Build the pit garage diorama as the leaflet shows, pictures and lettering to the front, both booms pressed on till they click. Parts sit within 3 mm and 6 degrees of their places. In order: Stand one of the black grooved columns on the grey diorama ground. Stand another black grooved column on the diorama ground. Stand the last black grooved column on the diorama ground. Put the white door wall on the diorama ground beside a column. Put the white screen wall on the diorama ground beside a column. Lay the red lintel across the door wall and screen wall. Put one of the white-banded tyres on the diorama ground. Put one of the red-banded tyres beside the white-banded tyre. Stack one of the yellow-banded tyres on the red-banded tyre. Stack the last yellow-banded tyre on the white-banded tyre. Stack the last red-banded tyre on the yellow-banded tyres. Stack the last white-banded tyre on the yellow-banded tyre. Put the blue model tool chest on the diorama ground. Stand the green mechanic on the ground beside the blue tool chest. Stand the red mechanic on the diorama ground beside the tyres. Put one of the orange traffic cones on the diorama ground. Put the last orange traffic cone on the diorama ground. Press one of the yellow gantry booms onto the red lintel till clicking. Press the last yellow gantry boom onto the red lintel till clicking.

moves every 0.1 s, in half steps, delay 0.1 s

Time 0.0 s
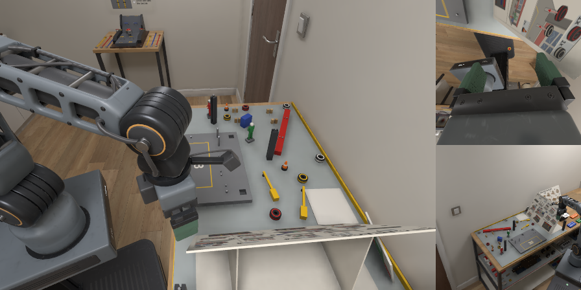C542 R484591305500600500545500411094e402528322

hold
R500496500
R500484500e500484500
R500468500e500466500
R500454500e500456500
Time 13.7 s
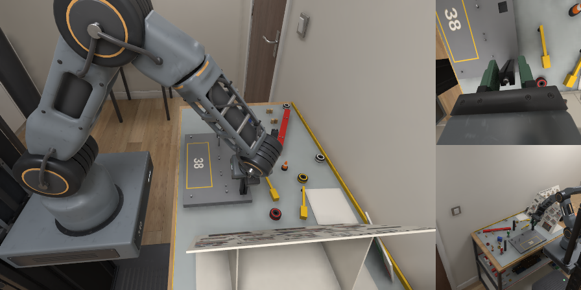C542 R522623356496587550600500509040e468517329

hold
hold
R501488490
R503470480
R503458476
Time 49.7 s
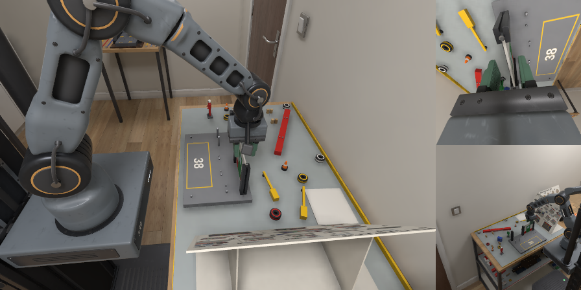C542 R522611367501600501400501490036e458512342

R571496463504510500500
R588520449509516500500
R593544442512522500500
R592560438513524499500
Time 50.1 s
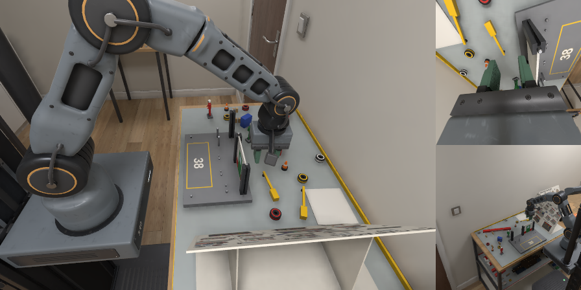C542 R538612358501600505400501500036e465516339

R587572438512526498500
R583578439512526498500
R575578445510522497500
R565574453508516498500
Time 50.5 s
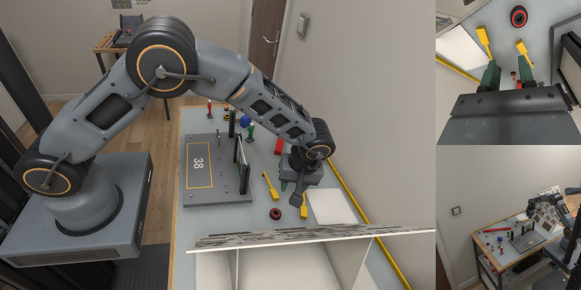C542 R556628344503599514402500519036e482530333

R548558467505510497500
R530540479
R514520492
R505508497
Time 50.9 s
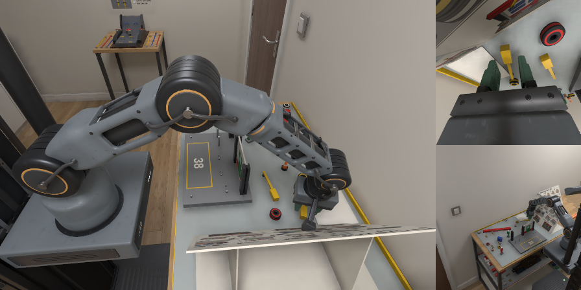C542 R565639338504598517403500524036e491543329

hold
hold
R501512502500502500500
R502524504
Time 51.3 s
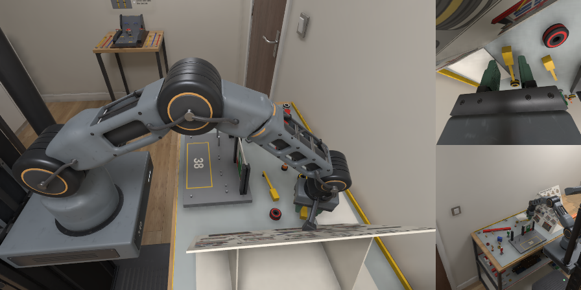C542 R566640338505598517403501525036e492544329

R501528506
R500526504
R499520503
R501514502
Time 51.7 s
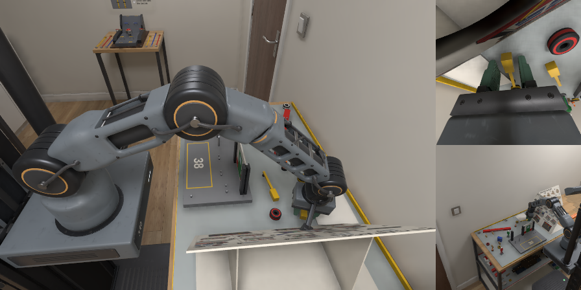C542 R566646339505598517403500525036e494548329

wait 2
R500500500
hold
R500500500500500500464
hold
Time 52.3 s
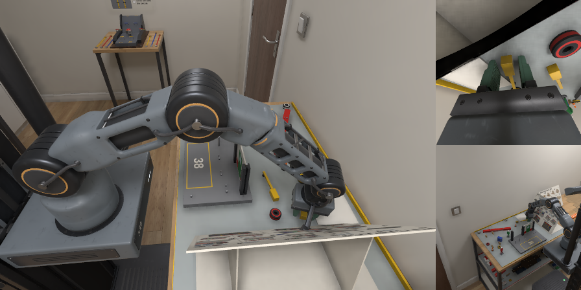C542 R566647339505598517403500525036e494549329

hold
hold
hold
hold
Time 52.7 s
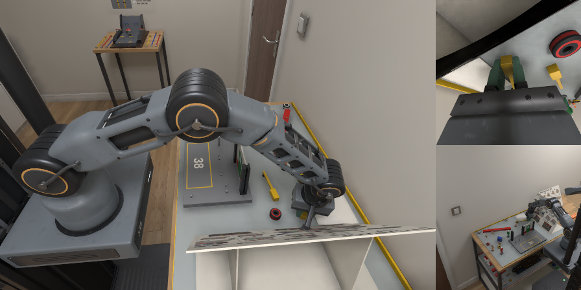C542 R566647339505598517403500525018e494549329

R500498500
R499486503500498500500
R496474509500494500500
R489470529500478500500
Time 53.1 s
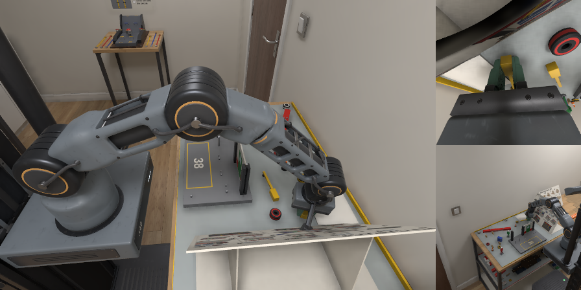C542 R566645339505598517403501524017e494548329

R482474551500462500500
R474488565501452502500
R470506567501448502500
R476522548500460500500
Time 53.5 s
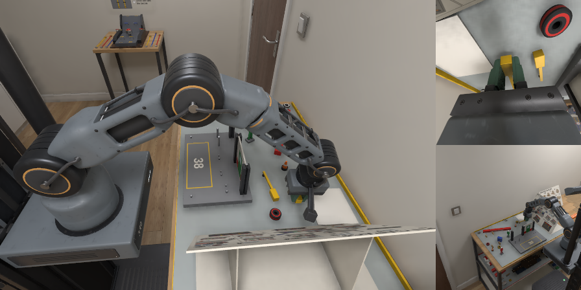C542 R562641351499598518400500495017e492545334

R487528526500476500500
R494524510500488500500
R499518503
R500510500
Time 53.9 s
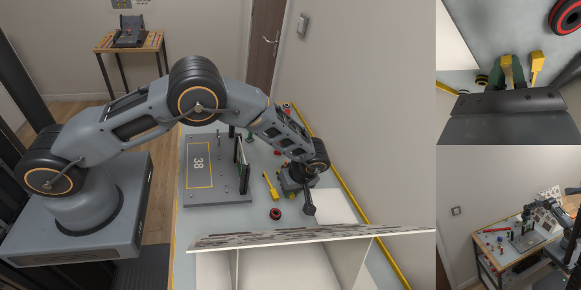C542 R559646356496598517402500478017e493547338

hold
hold
R500500500500500500519
hold
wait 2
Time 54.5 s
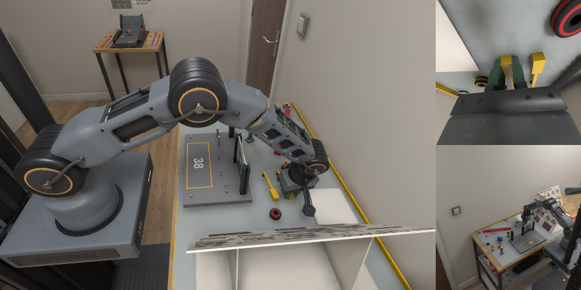C542 R559647356497598517402500478019e493548338

hold
hold
R501490497
R502472495
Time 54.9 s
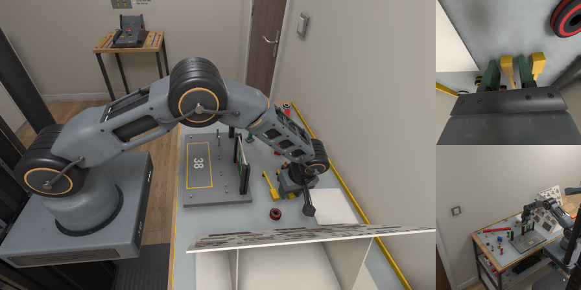C542 R559647356497598517402500478036e493548338

R506464485496504500500
R511468474493506499500
R519486455488508500500
R527506437479514500500
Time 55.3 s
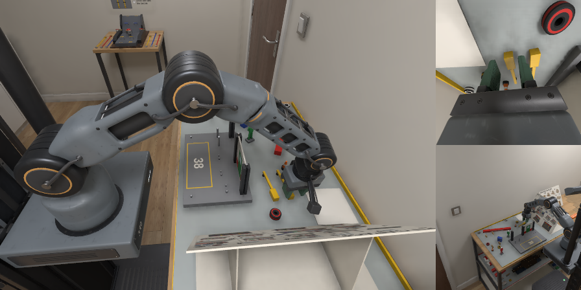C542 R561640352498599514402500481036e491544337

R524524436479514500500
R517530452484510500500
R507524471490506499500
hold
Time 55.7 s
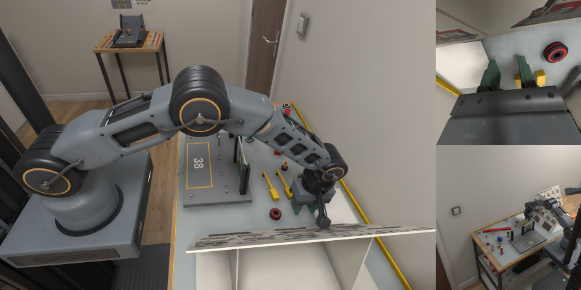C542 R565645340498600501401498490036e494549334

hold
hold
R500502500
R500506500
R500510500
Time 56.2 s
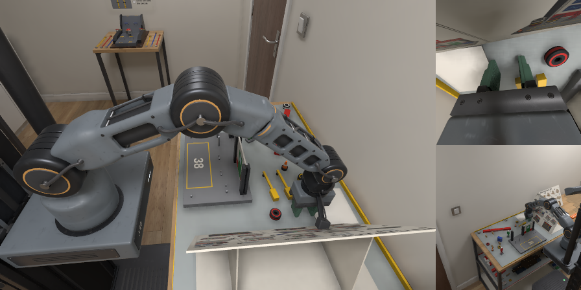C542 R565646339498600500400498490036e495550334

R500510500
R500508500
R500508500
R500508500
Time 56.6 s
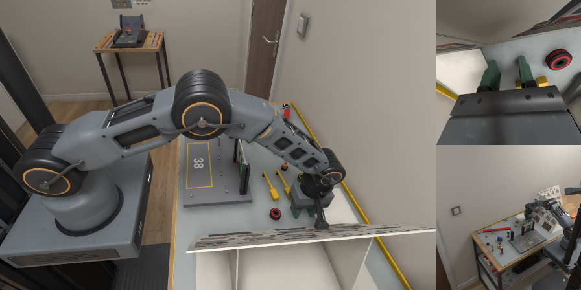C542 R565648339498600500400498490036e495551334

R500508500
R500500500
hold
hold
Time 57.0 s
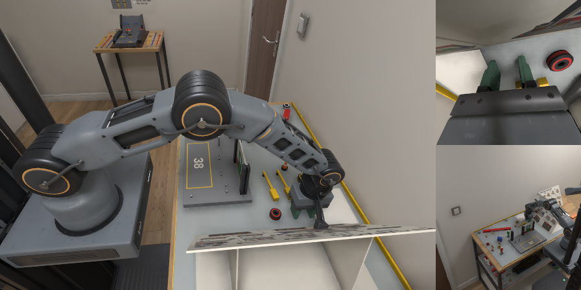C542 R565648339499600500400499490036e495552334

hold
hold
hold
R503500501
R505500502
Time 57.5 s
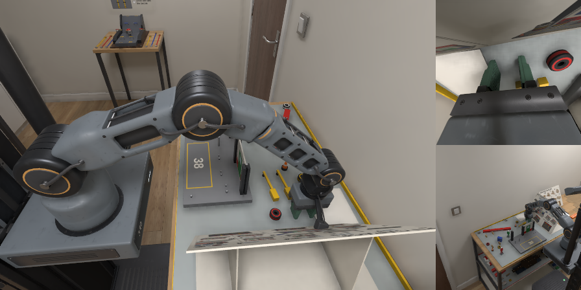C542 R565648339498600500400498490036e495552334

R509500504
R509500504
R509500504
R511498503
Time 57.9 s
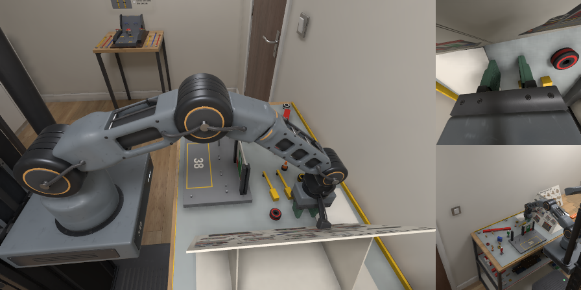C542 R567648340498600500400498490036e496553334

R511500503
R509500504
R509500504
R508500502
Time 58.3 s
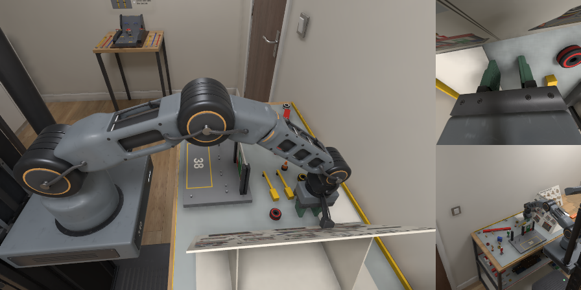C542 R569648341498600500400498490036e497555334

R507500501
R507500501
R507500501
R507500501
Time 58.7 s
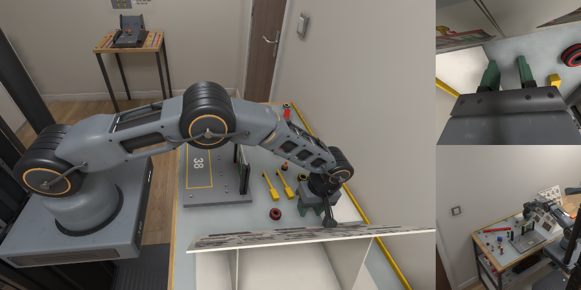C542 R571648341498600500400498490036e497557334

R505500502
R500500500500500500500
hold
hold
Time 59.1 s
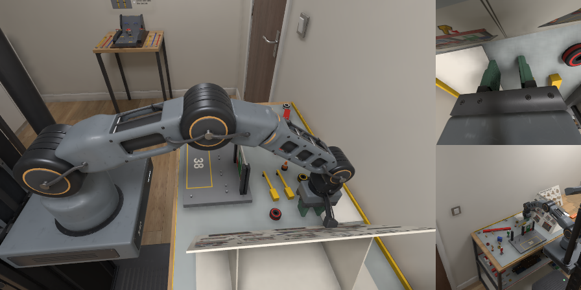C542 R571648341498600500400498490036e497558335

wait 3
R505500502
R508498502502502499500
R508492502
R507484501502500495500
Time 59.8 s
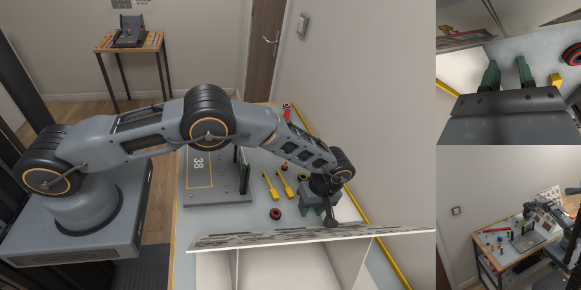C542 R571648341497600501400498491035e498559334

R508472502501500486500
R510464501502500478500
R515462503502500474500
R520464503503500473500
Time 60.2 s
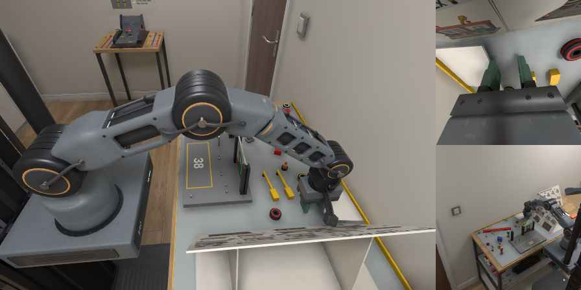C542 R572642341508600501401508491035e495552334

R524464503503500473500
R526466502503500473500
R529470502503500473500
R531474503503500476500
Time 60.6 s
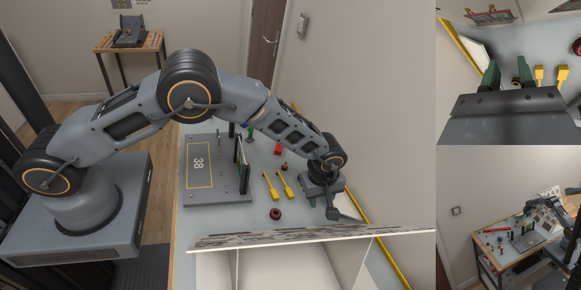C542 R576634342527596503404527491035e491543334

R536478503503500476500
R539480504503500476500
R539484504503500476500
R539486504504500477500
